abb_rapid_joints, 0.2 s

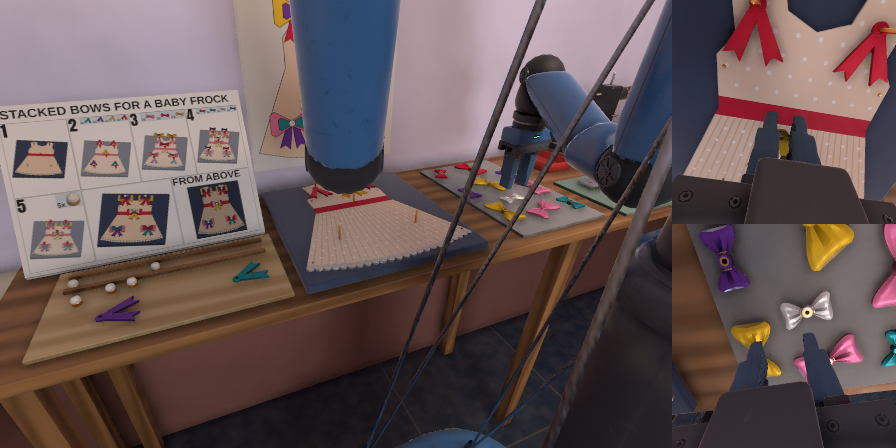R joints 23 -7 118 0 -110 -23, 360 -333 61, 0 0 -100, 0 -100 0, 37. L joints -24 18 88 0 -106 22, 500 26 66, -1 0 -100, -3 -100 0, 14. Torso joints 747. Base. Camera -182 334 389, 80 -33 -50, -39 -92 -1
T_ROB_R: MoveAbsJ [22.8,-7.0,117.6,0.1,-110.4,-22.8], vmax, fine, tool0;
T_ROB_R: g_MoveTo 36.6;
T_ROB_L: MoveAbsJ [-24.2,17.8,88.2,0.4,-106.1,22.4], vmax, fine, tool0;
T_ROB_L: g_MoveTo 13.7;
Set_torso [747.4];
Set_base [0.0,0.0,0.0];

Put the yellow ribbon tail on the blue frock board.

T_ROB_L: MoveAbsJ [-26.0,18.2,86.7,0.4,-105.1,24.2], vmax, fine, tool0;
T_ROB_L: g_MoveTo 0.0;
Set_base [0.1,-0.1,0.0];
